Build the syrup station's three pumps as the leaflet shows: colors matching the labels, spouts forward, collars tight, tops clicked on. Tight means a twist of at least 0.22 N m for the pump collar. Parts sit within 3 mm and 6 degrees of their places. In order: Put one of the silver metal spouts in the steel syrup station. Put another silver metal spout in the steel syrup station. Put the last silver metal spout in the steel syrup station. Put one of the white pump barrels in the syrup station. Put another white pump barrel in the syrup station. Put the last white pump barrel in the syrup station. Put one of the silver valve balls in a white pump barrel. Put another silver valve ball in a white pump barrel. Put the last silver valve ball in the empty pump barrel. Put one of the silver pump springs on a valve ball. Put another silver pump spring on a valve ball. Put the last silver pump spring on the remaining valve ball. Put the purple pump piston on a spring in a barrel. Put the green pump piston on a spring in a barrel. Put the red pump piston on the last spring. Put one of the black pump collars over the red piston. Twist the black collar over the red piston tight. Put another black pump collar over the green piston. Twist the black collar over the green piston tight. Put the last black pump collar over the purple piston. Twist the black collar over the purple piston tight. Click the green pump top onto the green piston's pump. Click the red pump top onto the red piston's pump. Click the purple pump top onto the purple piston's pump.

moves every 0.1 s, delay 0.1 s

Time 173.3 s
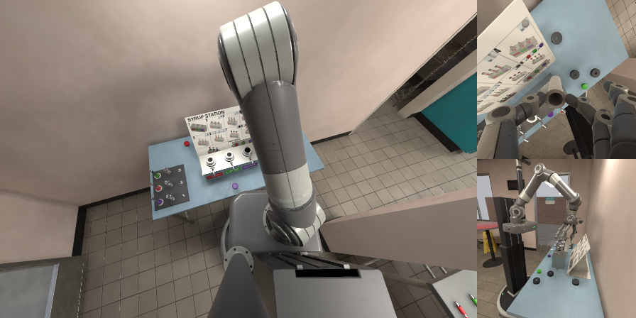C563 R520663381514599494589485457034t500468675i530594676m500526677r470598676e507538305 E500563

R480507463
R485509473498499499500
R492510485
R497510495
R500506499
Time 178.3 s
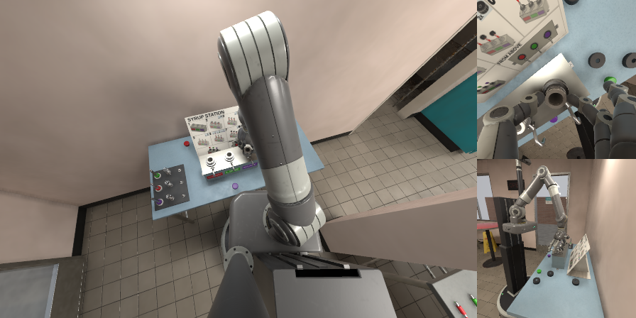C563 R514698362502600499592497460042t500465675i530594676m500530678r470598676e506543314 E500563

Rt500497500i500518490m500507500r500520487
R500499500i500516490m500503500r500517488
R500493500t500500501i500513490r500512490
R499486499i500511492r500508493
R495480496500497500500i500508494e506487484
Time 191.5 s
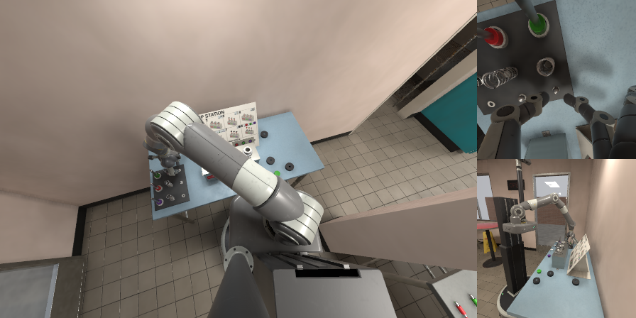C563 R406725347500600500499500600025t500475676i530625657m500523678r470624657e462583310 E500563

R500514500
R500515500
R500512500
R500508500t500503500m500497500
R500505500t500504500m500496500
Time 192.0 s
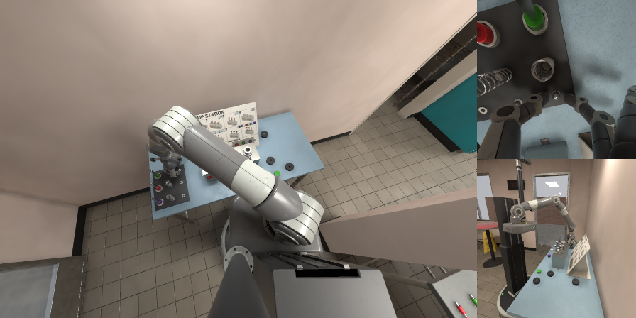C563 R406732347500600500499500600025t500475676i530625657m500523678r470624657e461588311 E500563

hold
R501502500t500504500m500496500
Rt500504500m500496500
R501502500500500500500m500496500
Rt500504500m500496500
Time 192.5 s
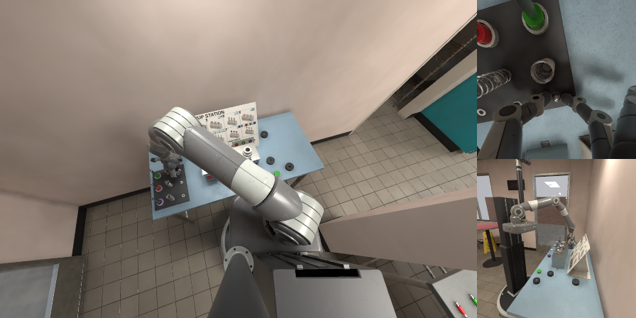C563 R406733346500600500499500600016t500478675i530625657m500518678r470624657e461589312 E500563

Rt500499500m500499500
Rt500502499i500499501m500495498r500498502
Rt500505498i500495504m500491496r500493506
Rt500506498i500491508m500490496
R501502500t500506498r500492506
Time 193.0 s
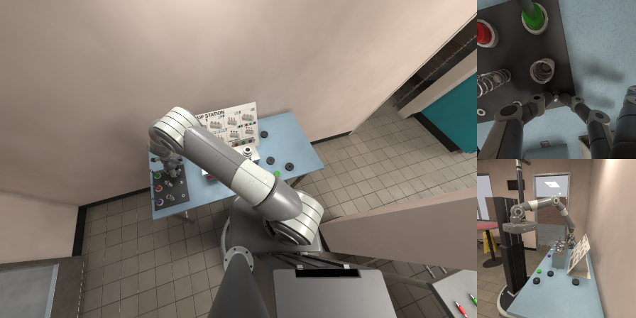C563 R406733346500600500499500600012t500480675i530623658m500515677r470623659e461589312 E500563

Rt500506498i500492506r500492506
R501501500i500492506r500492506
R501496500i500492506r500492505
R501488500i500492505r500492505
R500479500i500495503r500492505
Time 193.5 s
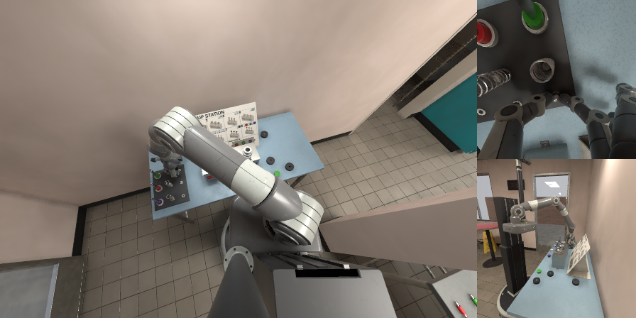C563 R406732346500600500499500600010t500481675i530611668m500515677r470611668e461589311 E500563

R501471500i500498501r500492505
R504461500i500497502r500492505
R509452501
R517447502
R526446503500501499500
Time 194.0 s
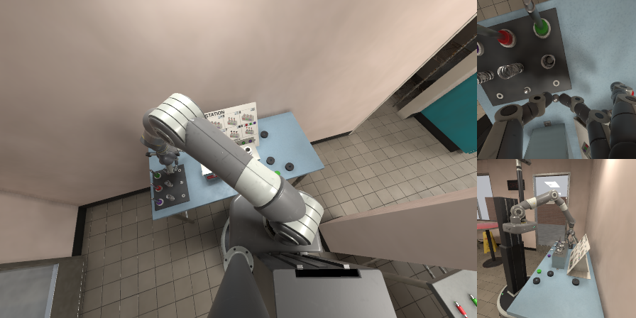C563 R408714347500600500499500600010t500481675i530604672m500515677r470599675e466574308 E500563

R536451504t500506498r500500499
R544459505499501499500
R551468506
R556475507i500501499r500497501
R559482506499501499500
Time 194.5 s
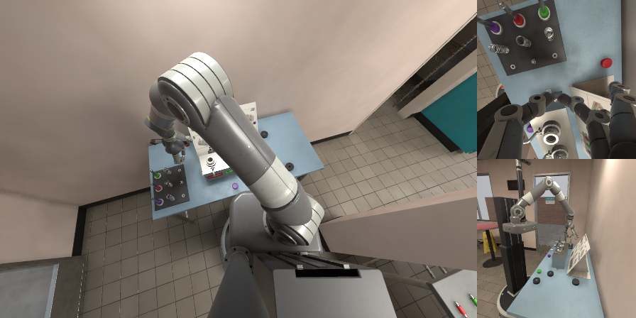C563 R428689349499600501501499600010t500481675i530603673m500515677r470598675e484551304 E500563

R561488506
R561492507i500498501
R561494506500501499500
R560497506
R558500506i500497501
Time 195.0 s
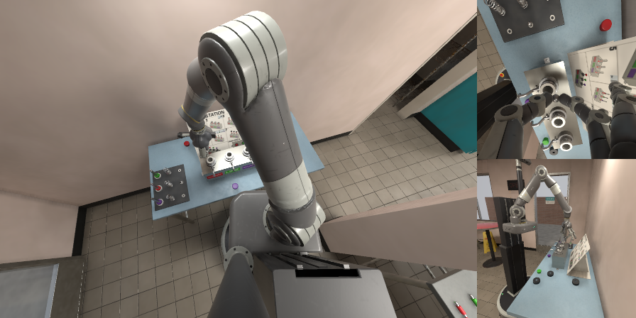C563 R462683352499600500502500600010t500481675i530602673m500515677r470595676e503538302 E500563

R551506505499501499500
R541512504
R525518503i500496501
R512521501
R504518500i500496502
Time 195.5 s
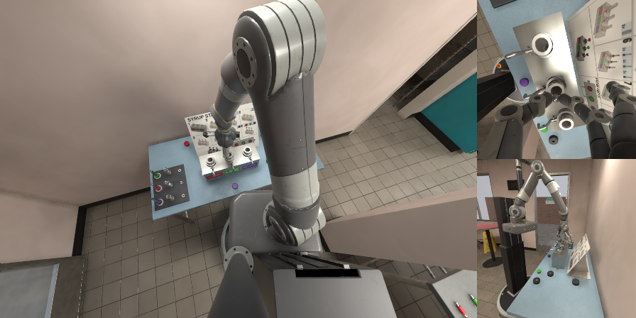C563 R486687354500600500503500600010t500481675i530598675m500515677r470595676e513536306 E500563

R501512500
R500505500
hold
R500500500
hold
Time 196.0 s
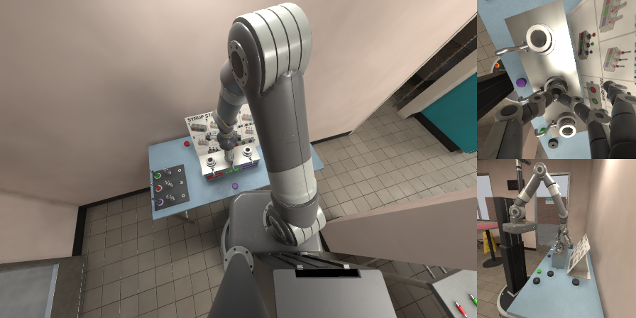C563 R487693354500600500503500600010t500481675i530595677m500515677r470595676e511539310 E500563

Rt500505499m500494498
R500499500t500502499m500498499
Rt500499500m500501500
R500499500t500498500m500502500
Rt500496500m500503500
Rt500496500i500502499m500504500r500502499
Ri500516491m500505500r500515492
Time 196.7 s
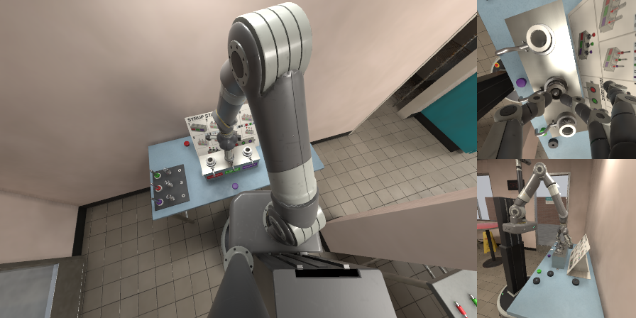C563 R487693354500600500503500600014t500479675i530595677m500517677r470595676e511539310 E500563

Rt500497501i500522487m500504501r500517491
Ri500523485m500503501r500517490
Ri500515489m500502501r500516489
Rt500499500i500510492r500513490
Rt500499500m500501500
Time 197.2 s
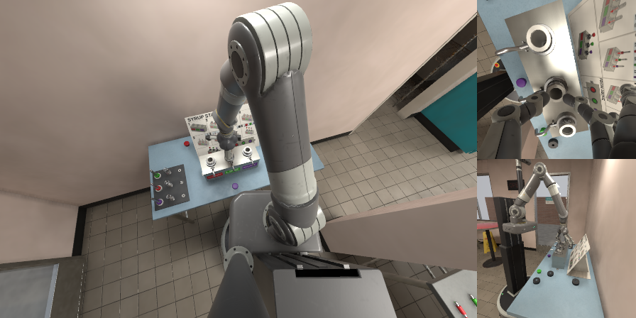C563 R487693354500600500503500600024t500475676i530618662m500522678r470615665e511539310 E500563

Ri500504497r500505496
R500499500
R499494499
R496488498
R484485494
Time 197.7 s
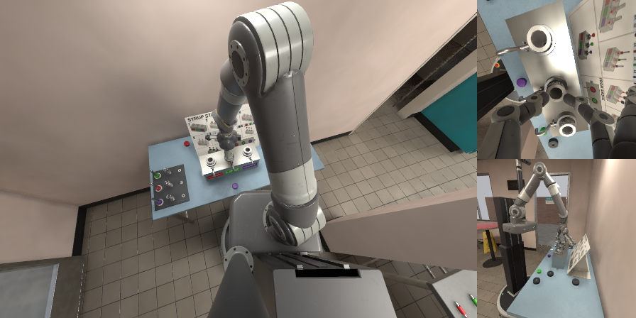C563 R487692354500600500503500600025t500475676i530625657m500523678r470625657e511538309 E500563

R470486489
R456491484
R446498480500499500500
R443504477
R443507478
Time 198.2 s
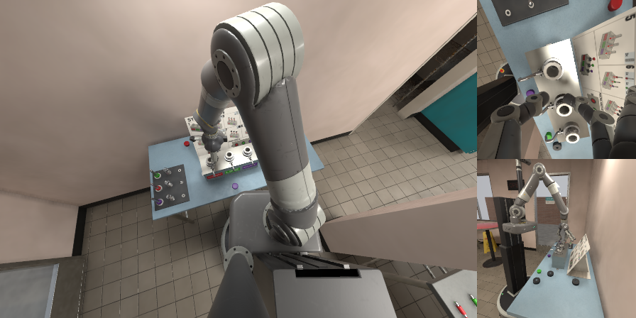C563 R468686347500600500503500600025t500475676i530625657m500523678r470625657e504537302 E500563

R443509478
R443512478500499501500
R445517478
R447522480
R450529481
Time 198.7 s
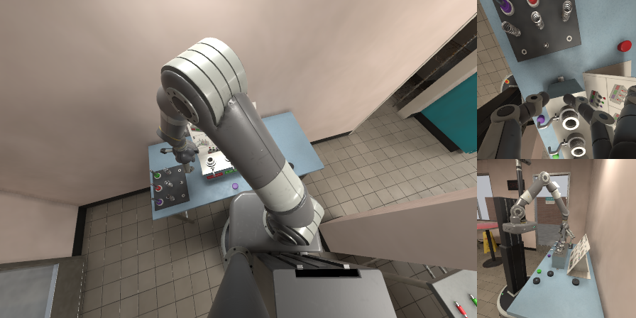C563 R436692335501600500502500600025t500475676i530625657m500523678r470625657e486546299 E500563

R455536483
R465542487500499501500
R475546491
R485542495
R493534498
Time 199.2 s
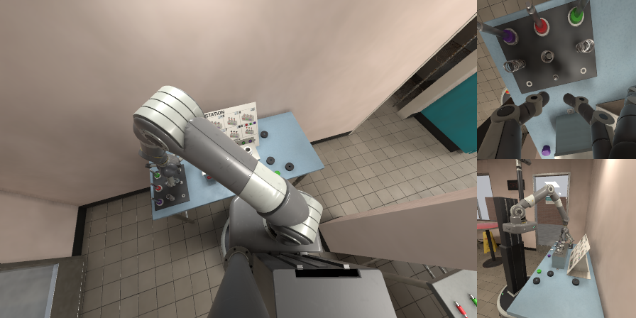C563 R414713327501600499501501600025t500475676i530625657m500523678r470625657e466566299 E500563

R499523500
R501514500
R501507501
hold
hold
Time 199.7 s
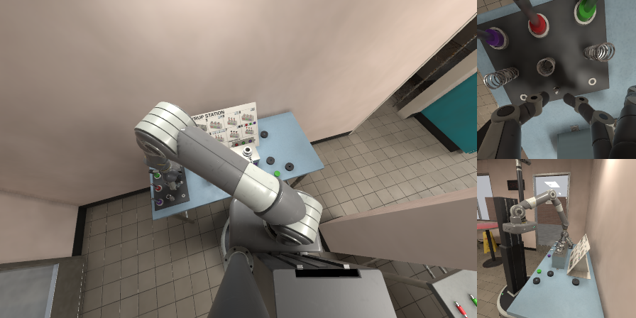C563 R412725326500600500501500600025t500475676i530625657m500523678r470625657e461575300 E500563

hold
hold
R500504500
R500509500
R500513500
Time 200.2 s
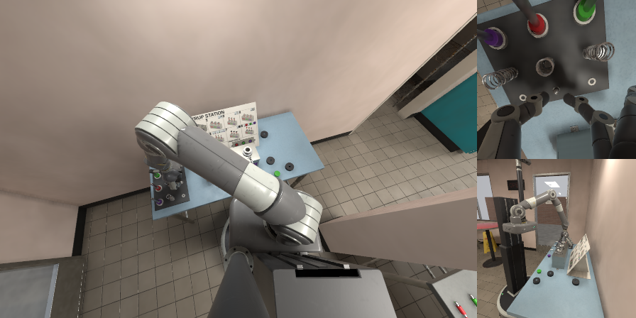C563 R412726326500600500501500600025t500475676i530625657m500523678r470625657e461575301 E500563

R500515500
R501513500
R501508500t500504500m500496500
R501505500t500505500m500495500
Rm500495500
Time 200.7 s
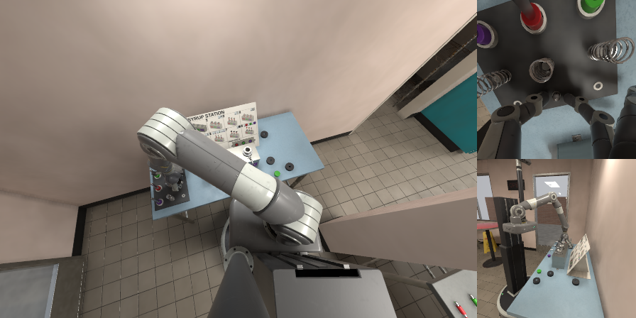C563 R412733326500600500501500600025t500475676i530625657m500523678r470625657e459580302 E500563

Rt500505500m500495500
R500503501t500505500m500495500
Rt500505500
Rt500501499m500497499
Rt500503498i500497503m500493497r500497503
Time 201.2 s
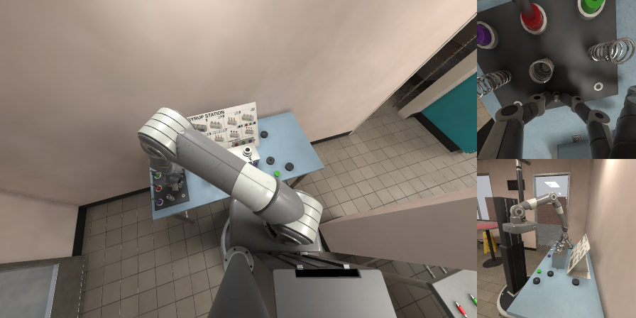C563 R412733326500600499501501600013t500480676i530625657m500516678r470625657e459580302 E500563

Rt500506497i500492506m500489495r500493506
Ri500491507m500490496r500493506
Ri500492506r500492506
Rt500506498i500492506r500492506
Ri500492505r500492506
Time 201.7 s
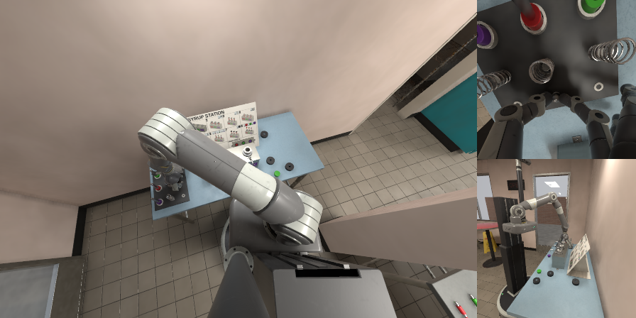C563 R412733326500600499501501600011t500481675i530616664m500515677r470617663e459580302 E500563

R501501500i500492505r500492505
R501495500i500492505r500492505
R501487500i500492505r500493504
R501476501i500492505r500492504
R504468502i500492504
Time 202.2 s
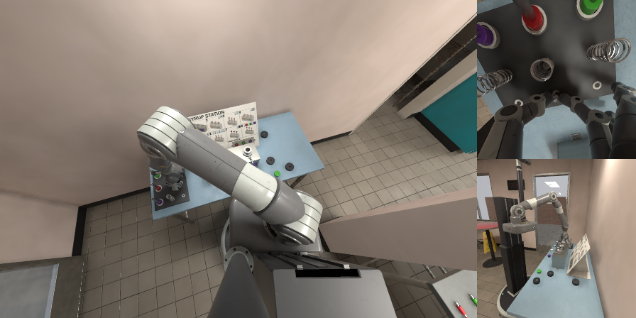C563 R412730326500600500501500600011t500481675i530604672m500515677r470606671e460578301 E500563

R514459506r500494503
R525452510r500494503
R535451514i500497501
R543455518500501499500
R548459520
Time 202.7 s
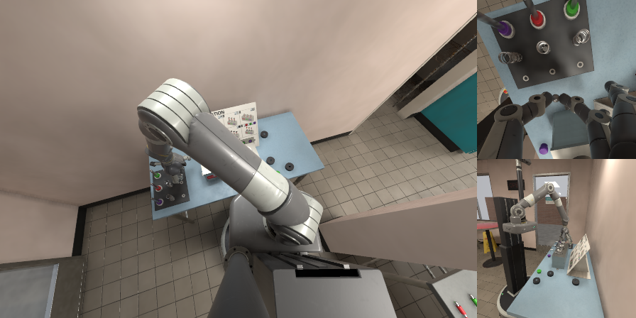C563 R422707330499600500501500600011t500481675i530596676m500515677r470596676e472558300 E500563

R550463521
R551467521
R550472521
R544482518499501499500
R536493515
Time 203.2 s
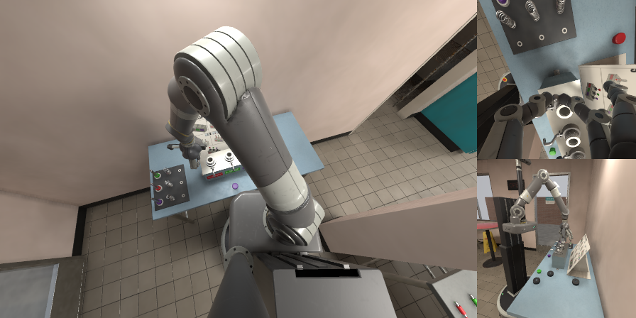C563 R449688341499600501502499600011t500481675i530595676m500515677r470595676e495541300 E500563

R524507510
R512517506
R505518502
R501513500
R500507499
